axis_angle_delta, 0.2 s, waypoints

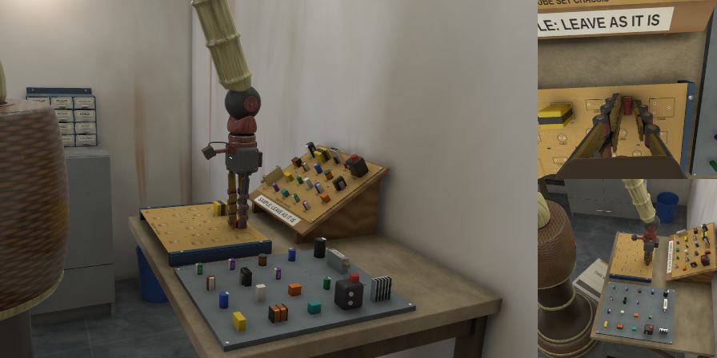R 582 -106 42, 0 0 -100, -31 -95 0, 21. Camera -152 -984 412, 67 71 -23, 73 -68 4

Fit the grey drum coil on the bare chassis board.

position: 0.0 -0.2 1.3; rotation: 0.17 -0.98 -0.12 0.1
